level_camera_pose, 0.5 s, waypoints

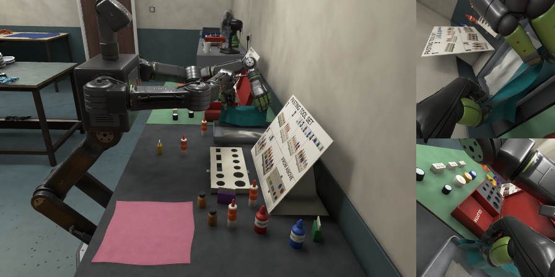R 97 503 1376, 16 98 9, -2 -9 100, 3, tips 15 43 122, 21 60 124, 4 61 125, -12 58 121, -28 60 109. L 274 502 1383, 35 93 10, -4 -9 99, 0, tips 16 -44 122, 20 -60 125, 4 -59 125, -12 -56 122, -27 -57 109. Base. Camera 620, 1 44 90, 100 -2 0
R524626594516598509498491600003t500500500i500500500m500500500r500500500l500500500 L569626596535593510496491599000t500500500i500500500m500500500r500500500l500500500 B500500500

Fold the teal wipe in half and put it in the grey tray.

R524634592515598515497485599000t501504499i500496499m500499499 L568634593534593516494485599000t500495498i501504499m500502499
